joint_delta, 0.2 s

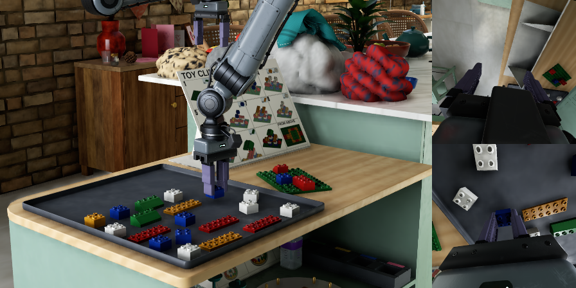R joints 31 49 -118 93 -11 -38 31, 124 -285 39, 0 0 -100, -99 10 0, 30. L joints 23 -6 -13 82 1 -106 13, 546 118 326, 0 0 -100, 0 -100 0, 94. Torso joints 682. Base. Camera -1076 -1389 540, 72 66 -24, 68 -74 0

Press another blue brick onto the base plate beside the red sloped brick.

R524524532539443492538490 L501500500500500500500500 B500500500
